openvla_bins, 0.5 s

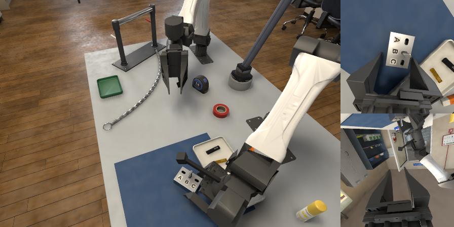R 15 -73 607, -1 80 -60, 100 -2 -5, 34. L 68 207 558, -31 48 82, 58 -59 56, 75. Camera 568, -1 -67 -74

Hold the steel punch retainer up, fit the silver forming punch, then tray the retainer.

128 128 128 128 128 128 116 130 127 130 131 129 127 135
